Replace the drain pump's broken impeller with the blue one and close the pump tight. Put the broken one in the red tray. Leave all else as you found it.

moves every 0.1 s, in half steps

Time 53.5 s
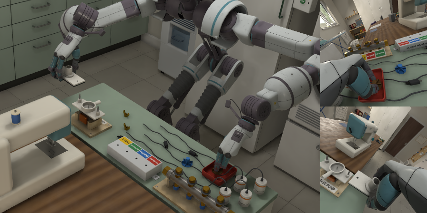C534 R432765692499600498436497423052t522522653i529594655m506594655e421771808 L586795600484599507543500590004t522459653i524424655m509444579e693717693

L500484500t500503500i499497500
L498468501t500507500i499492499m500501503
L491450502500504500500t500507500i499494499m500501504
L481442503500512500500i500497500m500501509
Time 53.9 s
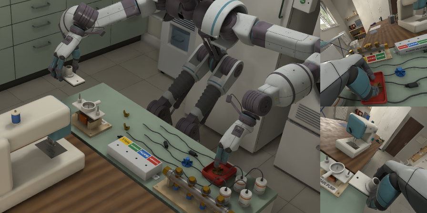C534 R432765692499600498436497423052t522522653i529594655m506594655e421771808 L585787601484599507545501589013t522465653i523418654m509445582e694716693

L463458506502522499500t500501500m500500505
L448482507502530499500m500500503
L438500508499534498500m500500503
L438502508499536498500
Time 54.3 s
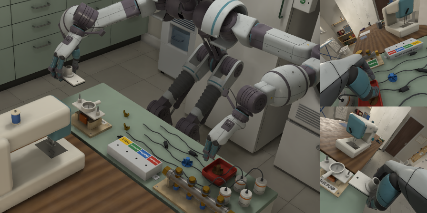C534 R432765692499600498436498423052t522522653i529594655m506594655e421771808 L575784602488599510563500578013t522465653i523418655m509445588e690722688

L442500510500534500500
L448498507500530500500m500500503
L461500507500524500500
L474502504500516500500m499500503
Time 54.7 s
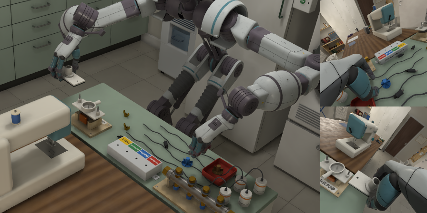C534 R432765692498600498436497423052t522522653i529594655m506594655e421771808 L566784604490599512576500565013t522465653i523418655m509446591e684730682

L488500502
L496500501500502500500m500500501
hold
hold
L491512508t500502501i500498500
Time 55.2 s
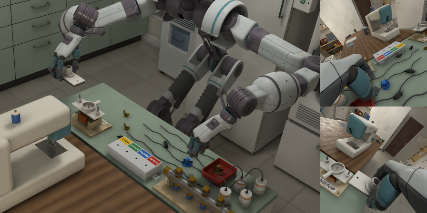C534 R432765692499600498436497423052t522522653i529594655m506594655e421771808 L564784604490599512578500562013t522465653i523418655m509446593e682732681

L479526515t500504501i499497500
L470540523
L468546522t500502500
L479544515
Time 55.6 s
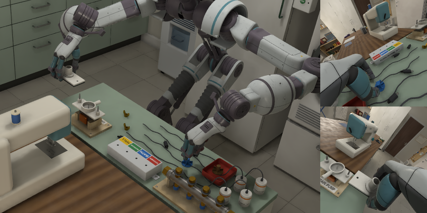C534 R432765692499600498436498423052t522522653i529594655m506594655e421771808 L559791608490599513578500562018t521469654i522415655m509446593e681734680

L490534506
L498520501
hold
hold
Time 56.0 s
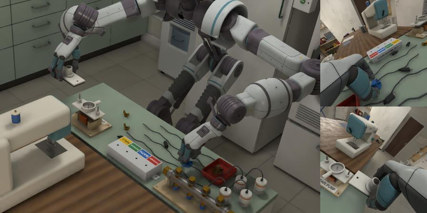C534 R432765692499600498436497423052t522522653i529594655m506594655e421771808 L558796609490599512578500562018t521469654i522415655m509446593e680735679

hold
L500500500500498500500t500497500i500503500
Lt500493500i501506500
Li501507500
L500500500500502500500t500494500i501507500
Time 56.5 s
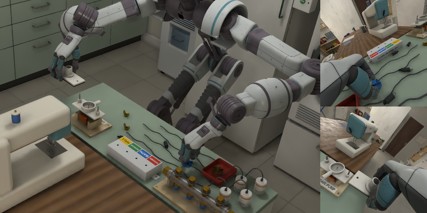C534 R432765692499600498436497423052t522522653i529594655m506594655e421771808 L558796609490599512578500563012t521465654i523419655m509446593e680735679

Lt500495500i501506500
Lt500495500i501506500
Lt500495500i501506500
Lt500497499i500504499
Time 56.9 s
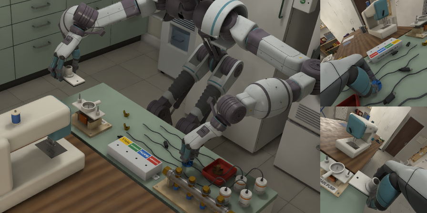C534 R432765692499600498436497423052t522522653i529594655m506594655e421771808 L558795609490599512578500562003t522460654i524426656m509446593e680735679

Lt501491497i501509497m500500498
L500498500t501485495i502514494m500501496
L500482500t502483494i503516494
L497462503t501483495i503517494m500500496
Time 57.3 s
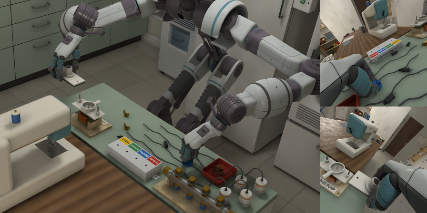C534 R432765692499600498436498423052t522522653i529594655m506594655e421771808 L558794609490599513578500562001t522458653i524428655m509446589e680735679

L485436510m500500496
L469422519m500500496
L444430532500498500500m500500496e475510480
L422450548
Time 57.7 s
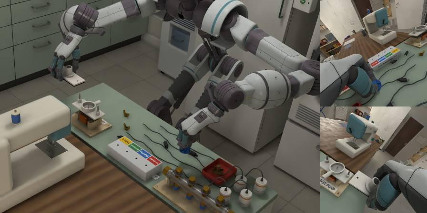C534 R432765692499600498436497423052t522522653i529594655m506594655e421771808 L552781613490599512578500563001t521458653i524428655m509446585e678736677

L408466555500498500500t502484495m500500496
Rt500524495i501485497m499491497 L406476556
L405478555500498500500m500499497
L405476555500498500500
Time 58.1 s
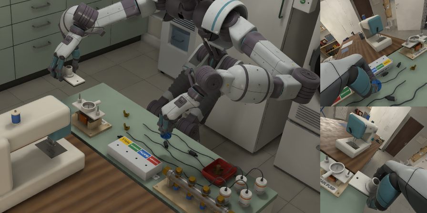C534 R432765692499600498436498423052t521522653i530594655m506594654e421771808 L535775623490599512577500564001t521458653i524428655m509446581e666743670

L405478558500498500500
L405478558500498500500m500499499e415528462
L405478558500498500500e412526465
L403478556500498500500e405522465
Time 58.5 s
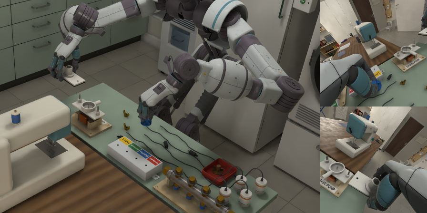C534 R432765692498600498436498423052t520521653i530594654m505594654e421771808 L513770636490599512576500565002t521458653i524428655m509444579e649750662

L405480558500498500500
Rt503524495m500491498 L403478556500498500500
L404478553498496501500
L402484552
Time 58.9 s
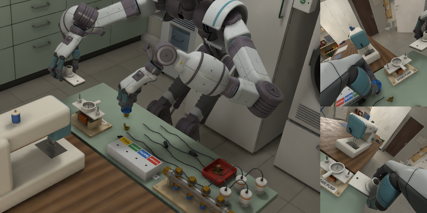C534 R432765692498600498436498423052t521521653i530594654m505594654e421771808 L494765647490599512575500567002t521458653i524428655m509444579e627754656

L398490547e388506485
L395496540500500500500e387502491
L394502530e391500496
L399506526
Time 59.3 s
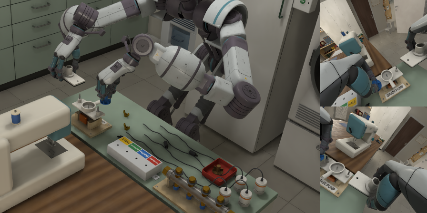C534 R432765692498600498436497423052t521521653i530594654m505594654e421771808 L472764656490599512574500567002t521458653i524428655m509444579e604755654

L418514520
L439520515
L468528506
L488532502
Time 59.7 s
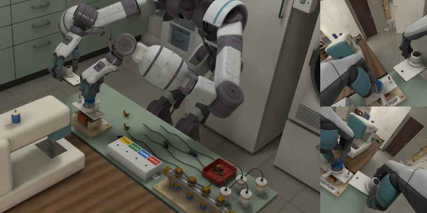C534 R432765692499600498436498423052t521521653i530594654m505594654e421771808 L459768659490599512574500567002t521458653i524428655m509444579e591757656

L500522500t503484495
hold
L500500500
hold
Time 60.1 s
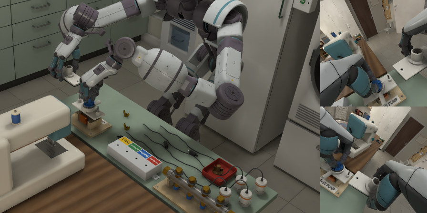C534 R432765692499600498436497423052t521521653i530594654m505594654e421771808 L459771659489599511574500567002t522458653i524428655m509444579e592759656

hold
L500506500
L500512500
L500516500
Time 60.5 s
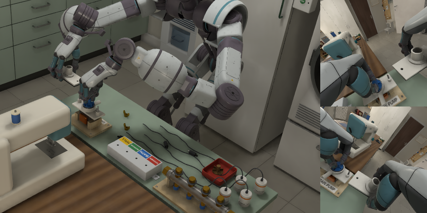C534 R432765692499600498436497423052t521521653i530594654m505594654e421771808 L459772659489599511574500567002t522458653i524428655m509444579e592759656

L500516500
L500518500
L500522500
L500524500
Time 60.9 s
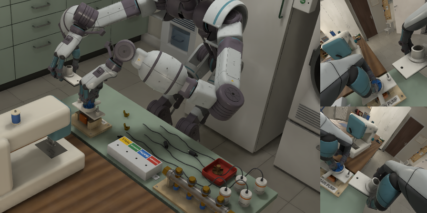C534 R432765692499600498436497423052t521521653i530594654m505594654e421771808 L458774659489599511574501567001t522458653i524428655m509444579e592760656

L500528500
L500530500
L500534500
L500530500
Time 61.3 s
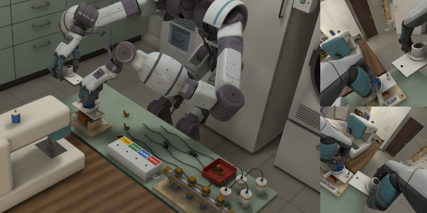C534 R432765692498600498436497423052t521521653i530594654m505594654e421771808 L458776659488599511574501567001t522457653i524427655m509444579e593762657

hold
hold
L500514500t501488497i502513496
L500506500t500496499i500504499
L500502500t500501500i500499500
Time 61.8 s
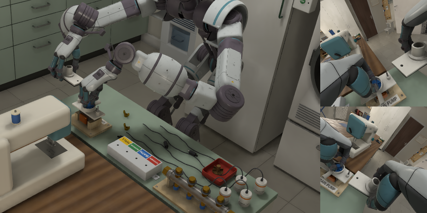C534 R432765692499600498436497423052t521521653i530594654m505594654e421771808 L458776659489599511574501567002t522458653i524427655m509444579e593762657

L500500500
L501490502496500495500t500501500e492482497
L500480503494500492500t500501500i500499500
L498472504491500492500t500504500i499498500
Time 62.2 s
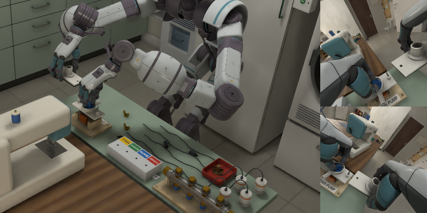C534 R432765692499600498436497423052t521521653i530594654m505594654e421771808 L459774659492599509574500567005t522459653i524424655m509444579e591759656

L498474504491500492500
Rt503524495i499485497m501492498 L498484501t500502500i500497500m500500502
Lm500502508
Lm500501505
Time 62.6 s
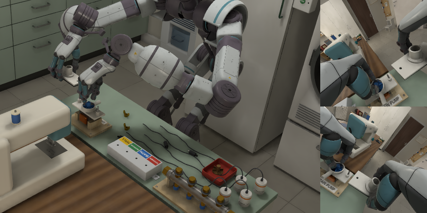C534 R432765692499600498436497423052t522521653i530594654m506594654e421771808 L458771660495600505574500567008t522462653i524422655m509444580e588756656

L502500499m500503506
Lt500499500i500503499m500500508
L500500500500498500500t499496500i500506500
hold
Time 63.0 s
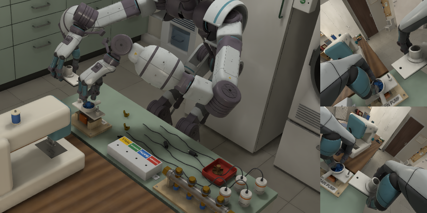C534 R432765692499600498436497423052t522522653i530594654m506594654e421771808 L459771659495600505574500567005t522461653i524424655m509446592e588756656

L500502500t499496500i500505500
Lt500496500i501506500
L500502500i501506500
L499502498502500499500t501496500i501506500
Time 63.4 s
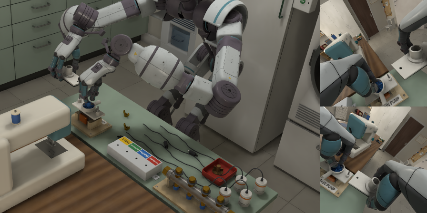C534 R432765692499600498436497423052t522522653i530594654m506594654e421771808 L459771659495600505574500568000t521456653i525431655m509446593e588756656

Lt500496500
Lt500496500
L502508499t500496500
L502514499t500496500
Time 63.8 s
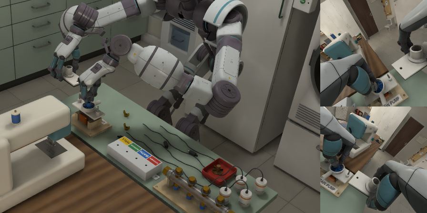C534 R432765692499600498436497423052t522522653i530594654m506594654e421771808 L458772659496600506574499568000t521452653i525434656m509446593e588757656

L502520499t500495498i501507498m500500499
L500522500t501487496i502515495m500500496
L500528500t502479492i504523491
L502534499m500500496
